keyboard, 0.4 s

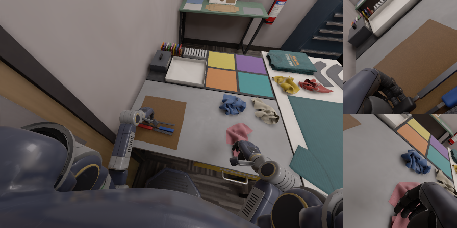R 312 587 139, 0 100 0, 21 0 98, 29, tips 15 25 124, 21 69 126, 4 69 125, -12 70 122, -27 71 109. L -133 651 361, 0 100 0, -28 0 -96, 15, tips 15 -32 124, 21 -62 125, 5 -62 125, -13 -60 122, -28 -60 109. Base. Head 12 58. Camera 1462, 0 85 53, 100 0 0

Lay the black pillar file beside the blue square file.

R> x1 L> a2 f10 s1 e1 x15
